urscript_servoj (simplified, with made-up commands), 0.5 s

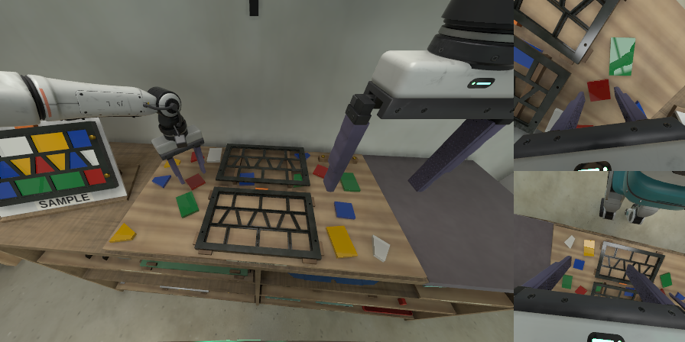R joints 158 41 -127 119 -42 83 -122, 324 -184 298, 0 0 -100, 0 100 0, 128. L joints 106 29 -126 73 -67 69 -105, 562 227 59, 0 0 -100, -64 77 0, 69. Torso joints 380. Base. Head 0 46. Camera 150 0 501, 70 0 -72, 0 -100 0
right: servoj([2.7498, 0.7127, -2.2163, 2.0723, -0.7385, 1.4569, -2.1258])
right: rq_move(0)
left: servoj([1.8480, 0.4990, -2.1954, 1.2751, -1.1732, 1.1975, -1.8272])
left: rq_move(118)
set_torso([0.380])
set_base([0.000, 0.000, 0.0000])
set_head([-0.0015, 0.8009])

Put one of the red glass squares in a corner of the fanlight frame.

left: servoj([1.7972, 0.4901, -2.2010, 1.2593, -1.1952, 1.1562, -1.8252])
set_base([0.000, 0.000, -0.0004])
